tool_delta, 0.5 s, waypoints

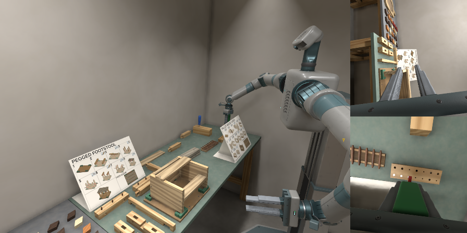R 504 665 1813, -1 100 0, 60 0 80, 42. L 295 562 643, -95 11 28, -11 -99 3, 34. Base. Camera 823, 0 31 95, 100 -1 0

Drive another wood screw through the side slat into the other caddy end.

R500499515500500500490 L500500500500500500500 B500500500
